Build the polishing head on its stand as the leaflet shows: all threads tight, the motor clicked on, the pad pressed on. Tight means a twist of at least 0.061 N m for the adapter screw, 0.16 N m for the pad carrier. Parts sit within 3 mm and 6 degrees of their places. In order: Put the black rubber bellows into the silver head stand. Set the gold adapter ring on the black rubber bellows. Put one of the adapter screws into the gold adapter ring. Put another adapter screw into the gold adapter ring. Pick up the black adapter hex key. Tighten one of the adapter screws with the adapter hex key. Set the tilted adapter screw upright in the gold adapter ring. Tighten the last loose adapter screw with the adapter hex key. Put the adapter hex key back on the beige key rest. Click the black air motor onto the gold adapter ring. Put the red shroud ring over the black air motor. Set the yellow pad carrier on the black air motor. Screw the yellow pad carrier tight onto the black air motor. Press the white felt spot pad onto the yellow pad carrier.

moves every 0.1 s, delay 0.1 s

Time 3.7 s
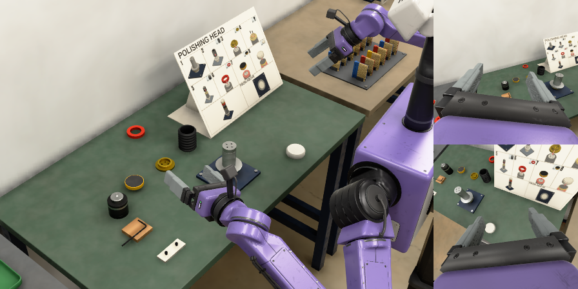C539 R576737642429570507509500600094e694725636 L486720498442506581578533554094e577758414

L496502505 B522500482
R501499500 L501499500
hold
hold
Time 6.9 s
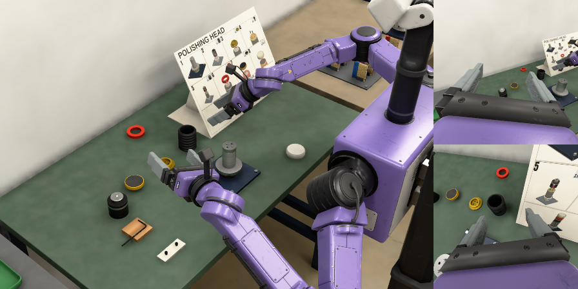C539 R497774622428567516520499598082e610727647 L477720512446507584581533549094e565758422

R469515488
R483508494
R492503498
hold
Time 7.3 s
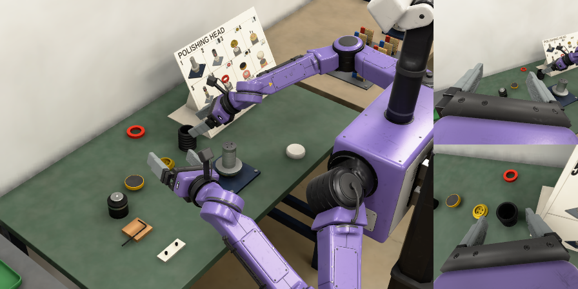C539 R487779618427566516521500598082e603730643 L477720512446507584581533549094e565758422

hold
hold
R494511502
R488522505
R483531507
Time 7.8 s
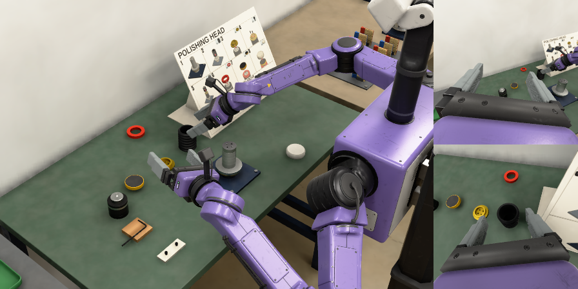C539 R486781618427566516521500598082e602731641 L477720512446507584581533549094e565758422

R482531507
R484528505
R486522504
R491514503
